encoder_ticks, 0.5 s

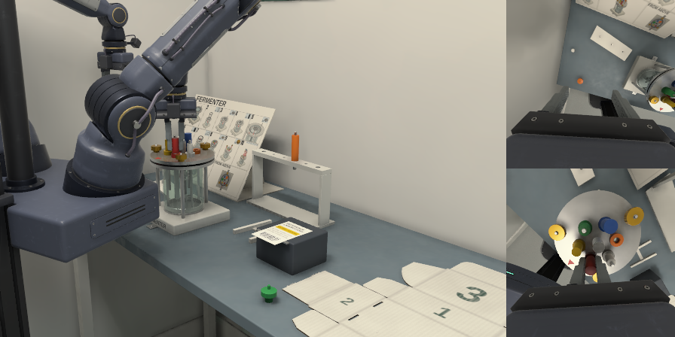R joints 20 37 52 122 -55 61 32, 352 -107 974, -1 -1 -100, 59 -81 0, 18. L joints -18 23 -9 95 -18 66 10, 462 185 1072, 0 0 -100, -13 -99 0, 82. Torso joints 567. Base. Camera -710 -932 1290, 84 47 -27, 49 -87 0
2273,2464,2641,3434,1427,2747,2413,18,1848,2313,1948,3134,1842,2796,2160,82,567,0,0,2048

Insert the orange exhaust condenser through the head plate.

2273,2460,2644,3433,1432,2751,2410,33,1848,2313,1948,3134,1842,2796,2160,82,567,0,0,2048
